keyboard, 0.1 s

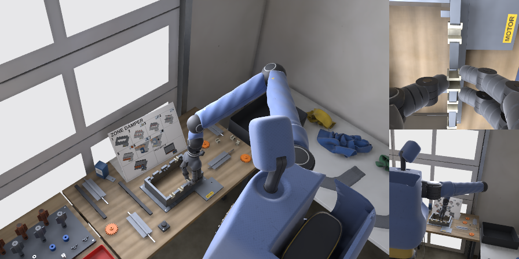R 61 1633 1208, -7 99 -12, 68 -4 -74, 12, tips 0 -18 176, 15 16 178, -15 17 178. Base. Camera 1736, 4 72 69, 100 -5 0

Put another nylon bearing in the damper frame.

> f5 x12
